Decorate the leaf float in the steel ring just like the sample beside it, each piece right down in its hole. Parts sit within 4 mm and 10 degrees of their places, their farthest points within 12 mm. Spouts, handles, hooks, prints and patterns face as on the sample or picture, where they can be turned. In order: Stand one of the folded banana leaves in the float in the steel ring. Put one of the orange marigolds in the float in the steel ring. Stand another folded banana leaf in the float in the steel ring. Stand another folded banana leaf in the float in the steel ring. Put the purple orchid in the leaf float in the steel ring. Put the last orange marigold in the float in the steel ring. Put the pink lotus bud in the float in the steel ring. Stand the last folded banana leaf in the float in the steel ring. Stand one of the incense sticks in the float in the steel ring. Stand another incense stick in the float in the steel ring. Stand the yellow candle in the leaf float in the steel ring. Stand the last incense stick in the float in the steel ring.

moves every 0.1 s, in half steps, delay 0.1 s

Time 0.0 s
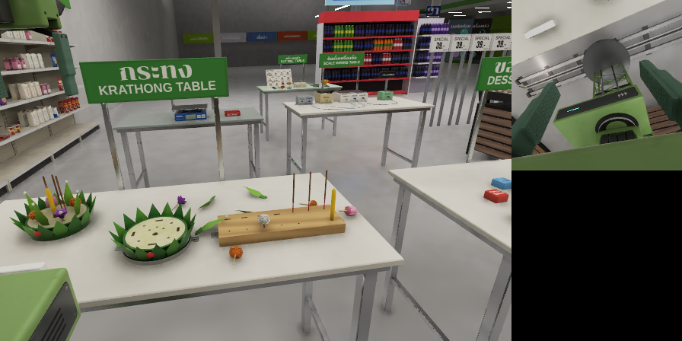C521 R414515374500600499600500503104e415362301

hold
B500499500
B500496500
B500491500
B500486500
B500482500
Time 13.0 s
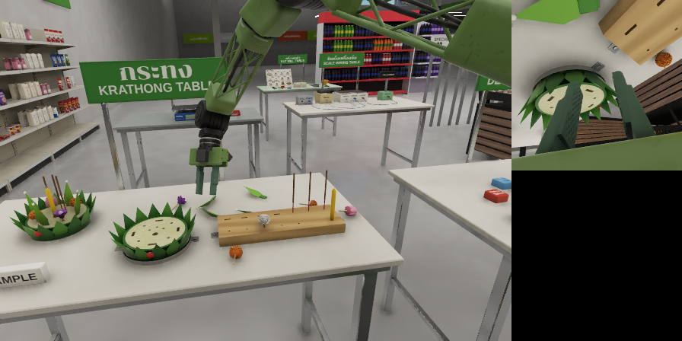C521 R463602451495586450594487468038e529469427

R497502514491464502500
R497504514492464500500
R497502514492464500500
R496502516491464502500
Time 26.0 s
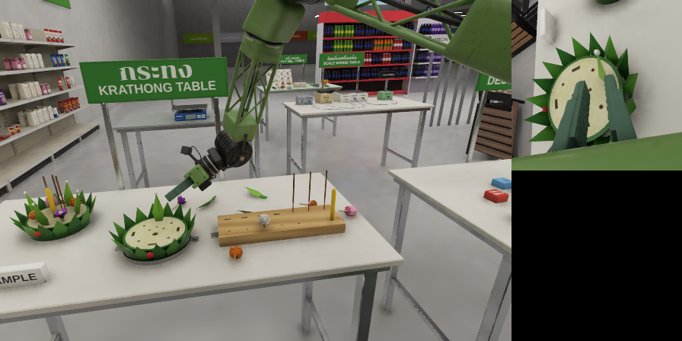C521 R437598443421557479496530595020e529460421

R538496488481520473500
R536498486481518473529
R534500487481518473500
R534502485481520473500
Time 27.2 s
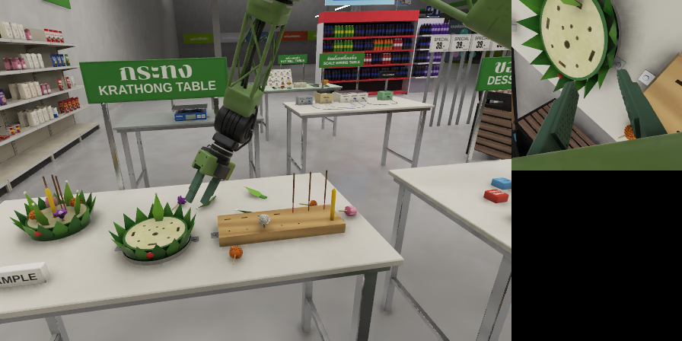C521 R460599432455586475559549564049e534444412

R531506480481518473500
R531504480481520473500
R533506479481520473500
R533506479481520475500
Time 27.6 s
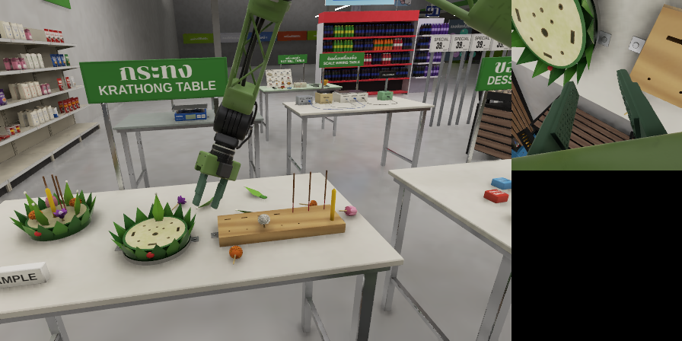C521 R467600428468589469576544548049e533443412

R532508478481520475500
R532508478481518473500
R532508478481518473500
R532508478481520473500
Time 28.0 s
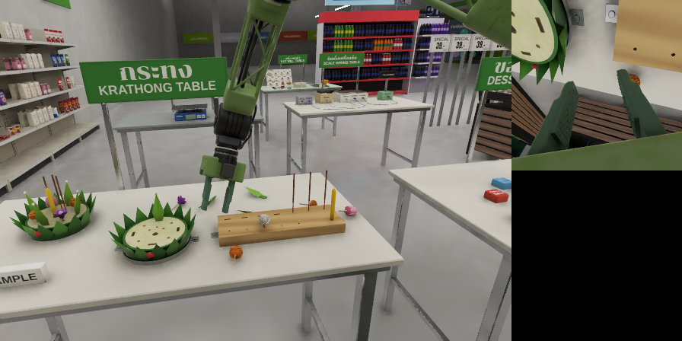C521 R474601423480589460589533530049e533445412

R532510476481520475500
R530512476481518475500
R530512476481518473500
R530512476481518473500
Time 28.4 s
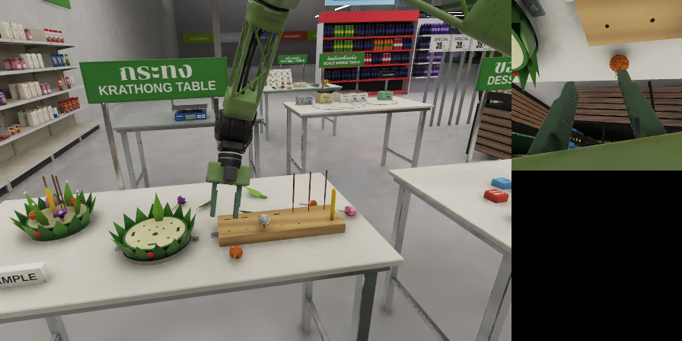C521 R481604418491586449598518512049e532449414

R528516476481518475500
R526520475484516480500
R520524476487512485500
R513522480490508488500
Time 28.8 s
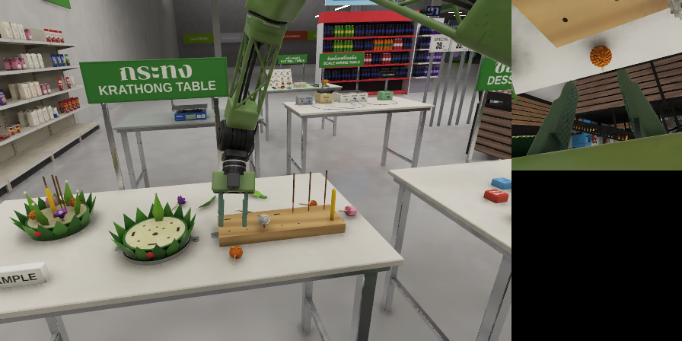C521 R487608412497580439600502498049e530454417

R507516489495504493500
hold
hold
hold
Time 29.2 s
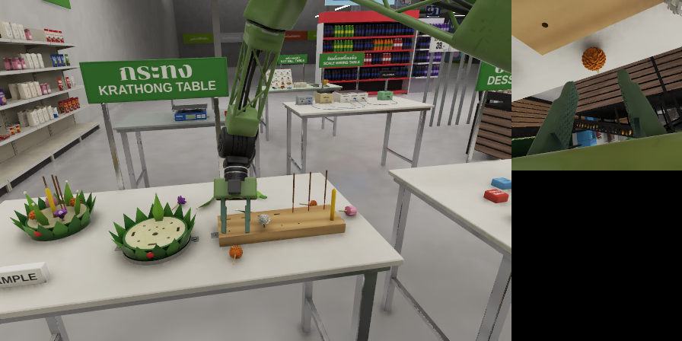C521 R487610411498579439600500497049e529456417

R498524491500506500500
R498546481500510500500
R499552479
R500542482
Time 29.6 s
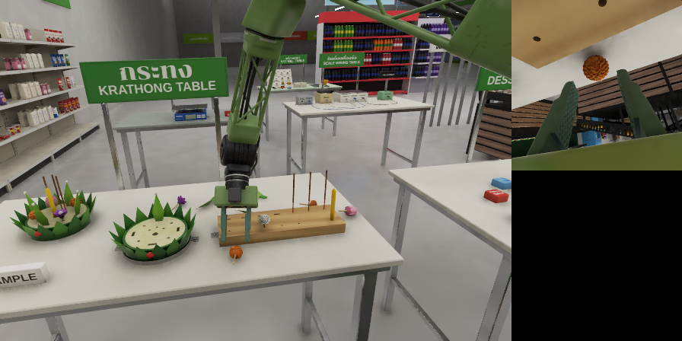C521 R487619408496579439600500493049e526462418

R499532485
R498524489
R500516492
R501510496
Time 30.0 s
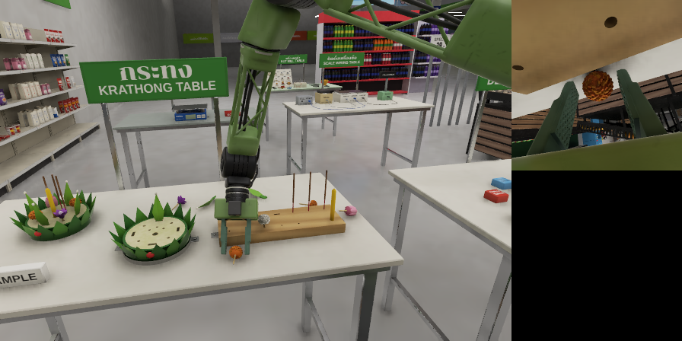C521 R487623405496579439600500493049e523466418

R500504498
hold
R500498500500500500481
hold
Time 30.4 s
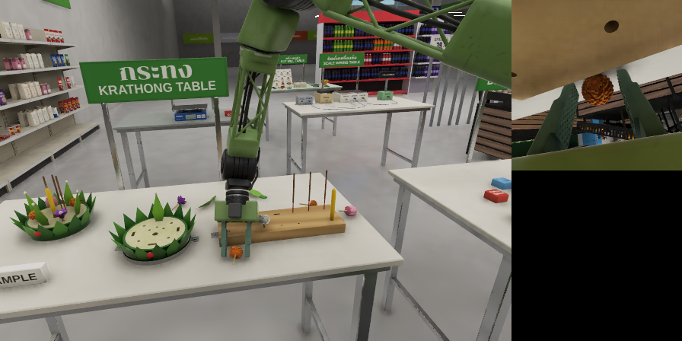C521 R487624405496579439600500493049e523466418

hold
hold
hold
hold
R500500500500500500494
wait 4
R498486500
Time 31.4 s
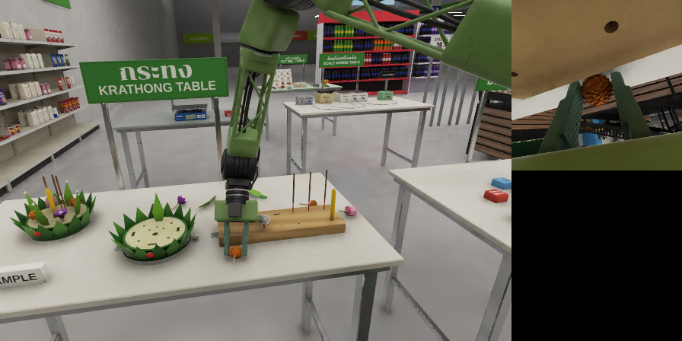C521 R487624405496579439600500493035e523466418

R498472500502500502500
R493458503507496504500
R485454505515492507500
R474454506522486511500
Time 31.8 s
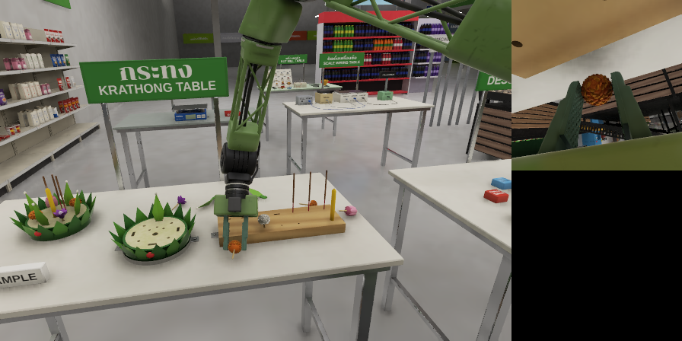C521 R485615406495582443600504496035e525457414

R468458507528482512500
R463464508530482513500
R463468508530482513500
R463474510530480513500
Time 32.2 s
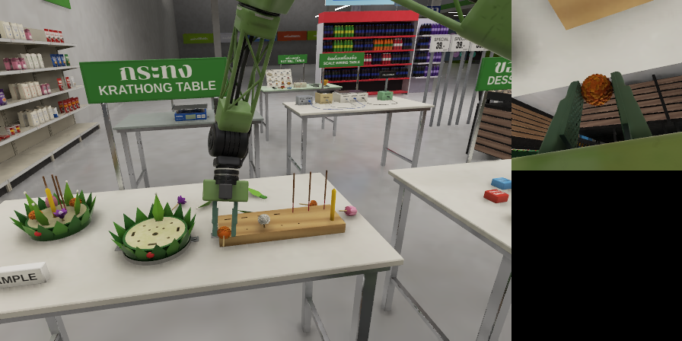C521 R478608407493591459599511509035e525446403

R461476510530480513500
R459478509530482513500
R459478509530482513500
R459480509529480515500
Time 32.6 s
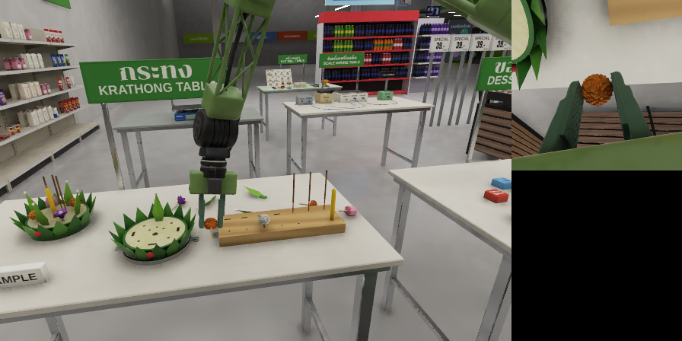C521 R470603410489597479595517527035e524439394

R457482509529480515500
R457482509528480514500
R457482509528480514500
R457484509527480516500
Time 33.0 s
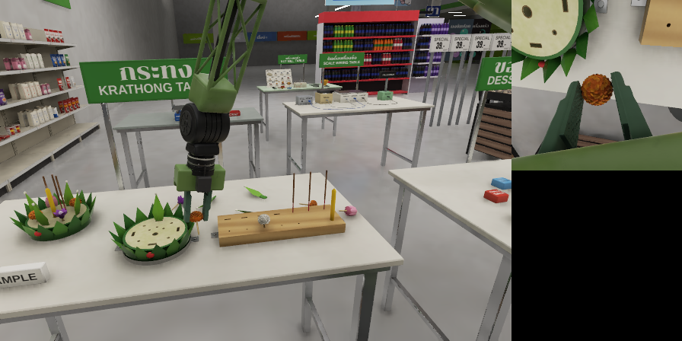C521 R460599412480598497587519545035e523436386

R455486508527478516500
R453486508527480516500
R453486508527480516500
R451488507527480516500
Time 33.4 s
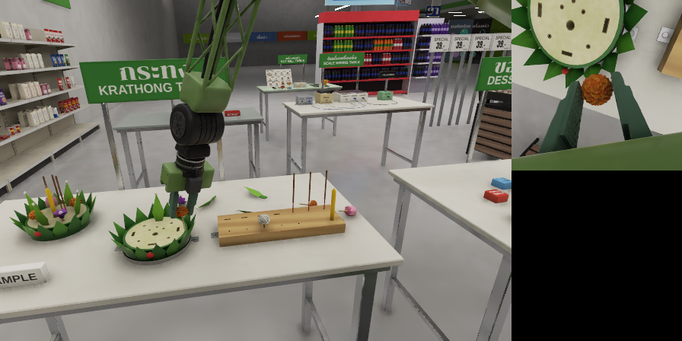C521 R450596414468594513577518562035e521435381

R449490507527480518500
R449492507527478518500
R452492505525478518500
R450496505524478520500
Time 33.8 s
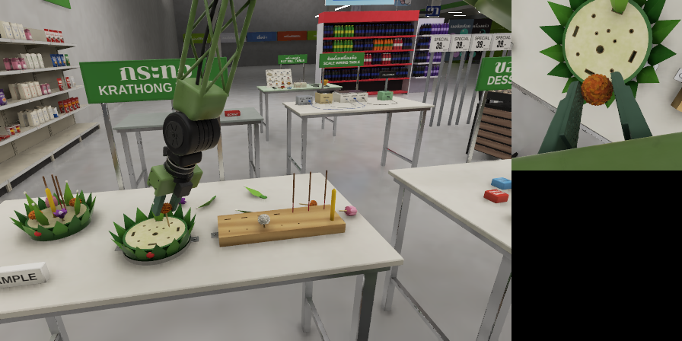C521 R439593415453585524563513577035e518438378

R448498505524478522500
R448502505524480522500
R450508505522480521500
R449520507520480519500
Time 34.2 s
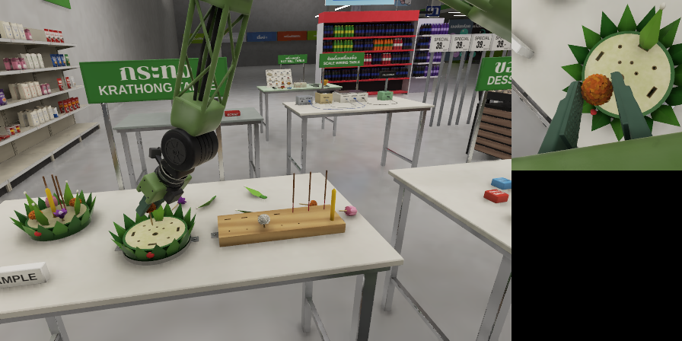C521 R428593416437572530548506587035e513445378

R454530506518482518500
R467538503513486513500
R483540502507492506500
R493524503
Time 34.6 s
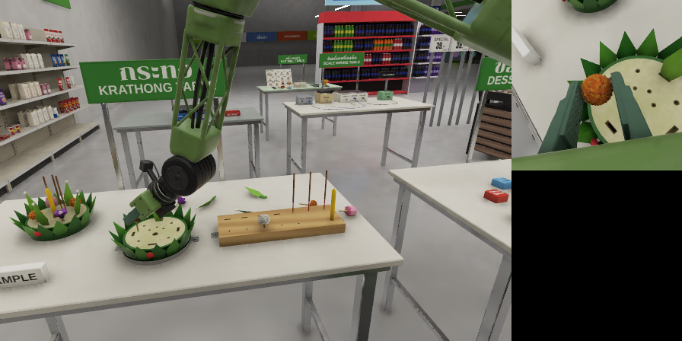C521 R419600417426561529537500593035e507456381

hold
hold
hold
R502510498500500502500
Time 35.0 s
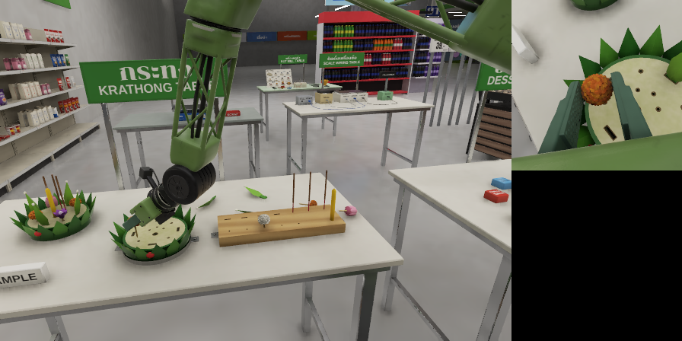C521 R419602418426561529536500593035e507457382

R505516497
R502516498
R500512500
R500514500
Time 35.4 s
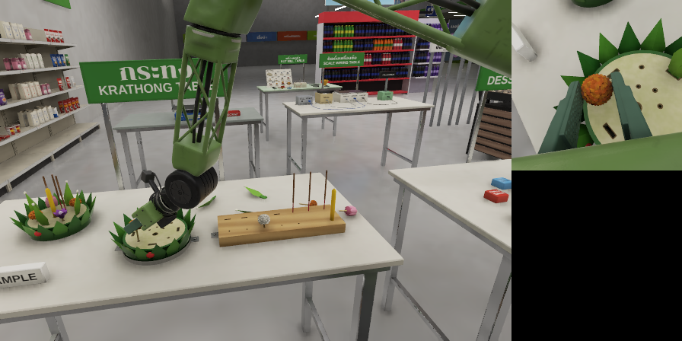C521 R419605417425560529536500593035e506460382

R500514500
hold
R500504500500500500500
hold
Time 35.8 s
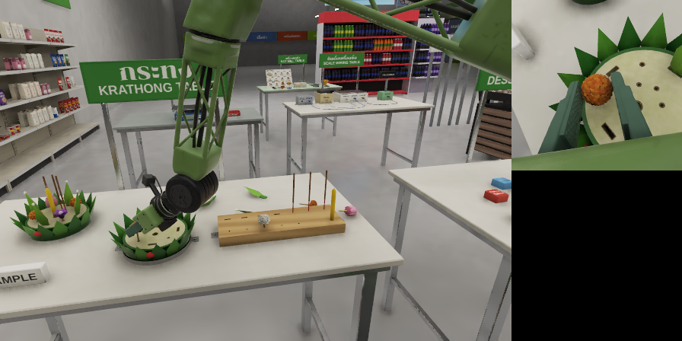C521 R419607417425560529536500593035e505461382

hold
R500512500
R500524500
R500530500
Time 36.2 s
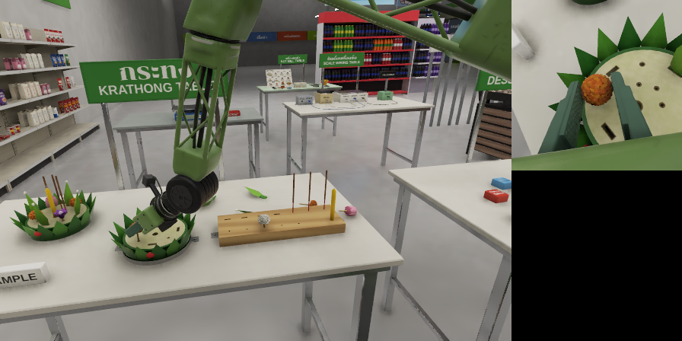C521 R419608417425559529536500593035e504463383

R500526500
R500518498
hold
hold
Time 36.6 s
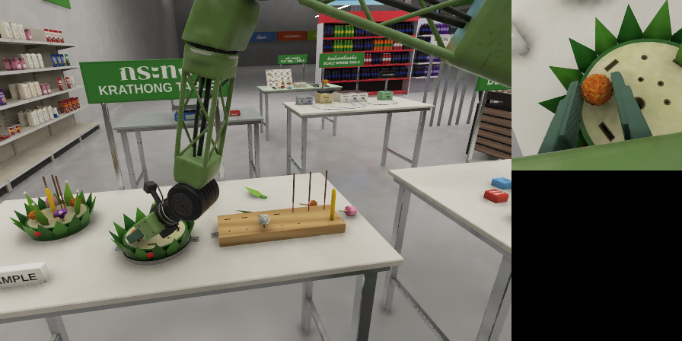C521 R419611417425559529536500593035e503465383

R502508500498500498515
hold
hold
hold
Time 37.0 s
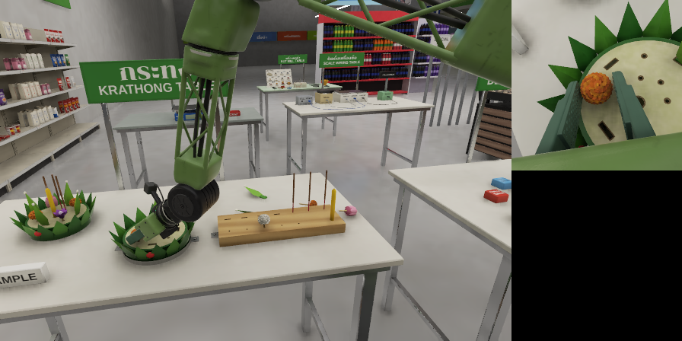C521 R419613417425560529536500593049e503466383

hold
hold
hold
hold
R505488497
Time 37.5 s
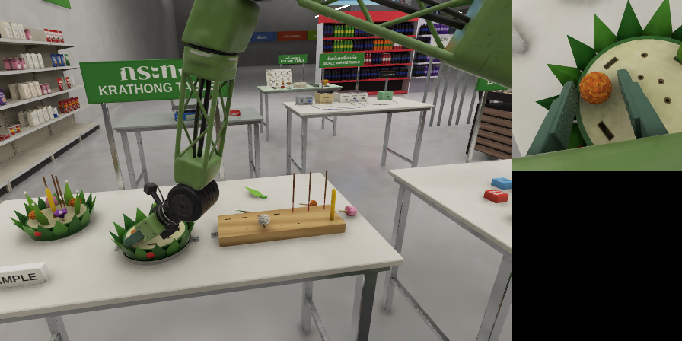C521 R420612417425560529536500593050e503466383

R513474495
R526460496501500496500
R535456500498500489500
R544460514497498479500
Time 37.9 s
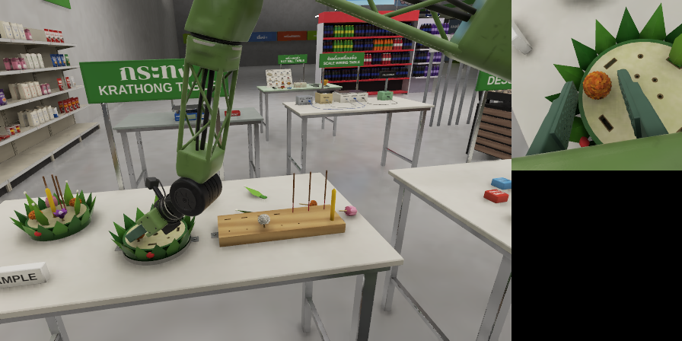C521 R424606417427561529536499593050e507457382

R551474528495496468500
R551486536492496463500
R549490538492496461488
R547492537494496462500
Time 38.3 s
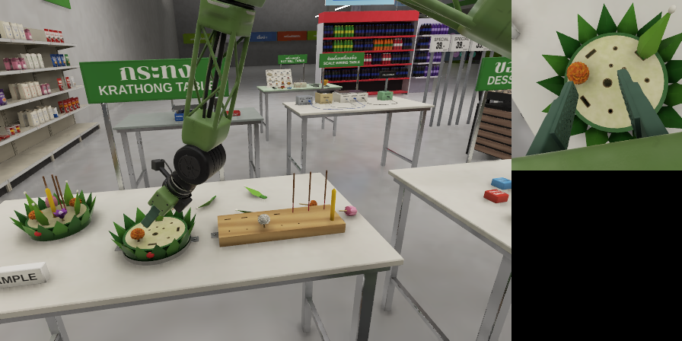C521 R434601423442578524533496594050e516446386

R547494537494496462500
R547498539494496462500
R547498539494496462500
R547498537492496461500
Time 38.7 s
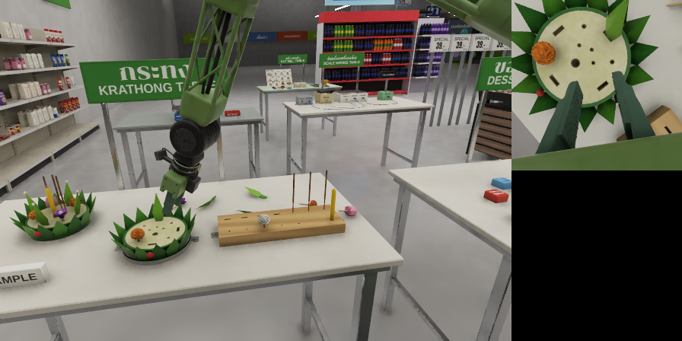C521 R445600431466592519528491596038e520443391

R547498539492496461500
R545502537494496462500
R543502536494498462500
R545502537492498461500
